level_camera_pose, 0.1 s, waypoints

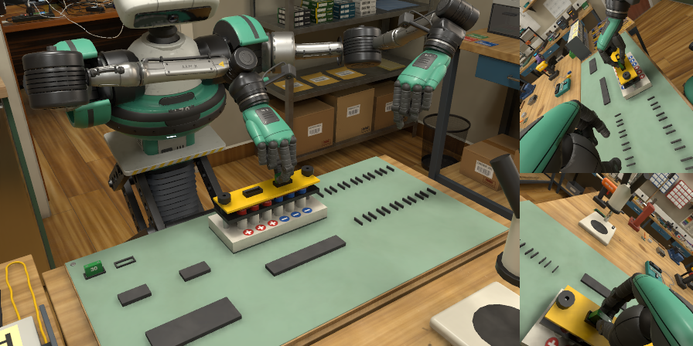R 29 481 860, 5 100 -6, 51 -7 -86, 2, tips 15 39 123, 20 56 125, 6 56 125, -10 43 56, -22 42 51. L 288 411 952, 0 100 0, 75 0 66, 19, tips 15 -23 124, 15 -70 125, 6 -43 75, -10 -40 66, -21 -39 60. Base. Camera 1475, -1 49 87, 100 3 0
R507620465505600494551493414002t500500500i500500500m500500500r500500500l500500500 L572603488500600500575500566019t500500500i500500500m500500500r500500500l500500500 B500500500

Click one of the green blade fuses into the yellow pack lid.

R507624465503600496552494415000t507537479i499479490m499481489r501500500l500499500 L572603488499600500574500567018i500499500m501500499l500500499 B500501500
